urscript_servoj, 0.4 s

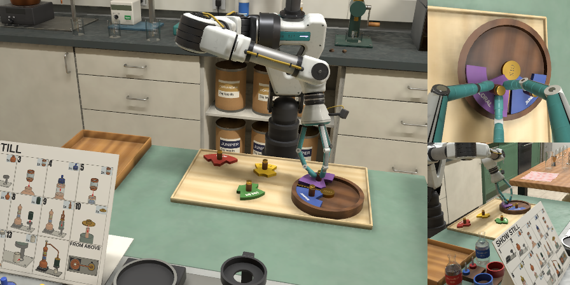R joints 111 20 -107 110 -105 68 -43, 523 62 827, 36 11 -93, 70 -69 19, 16, tips 0 -15 200, 13 7 199, -12 7 200. Torso joints 249. Camera 1766 -174 1516, -90 -5 -43, -6 100 1
servoj([1.9358, 0.3537, -1.8652, 1.9188, -1.8298, 1.1904, -0.7550])
rq_move(232)
set_thumb([0.000, -0.015, 0.200])
set_index([0.013, 0.007, 0.199])
set_middle([-0.012, 0.007, 0.200])
set_torso([0.249])

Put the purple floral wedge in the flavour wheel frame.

servoj([1.9233, 0.3755, -1.8926, 2.0528, -2.0519, 1.1710, -0.5805])
rq_move(253)
set_thumb([0.000, -0.011, 0.198])
set_index([0.012, 0.005, 0.198])
set_middle([-0.007, 0.002, 0.198])
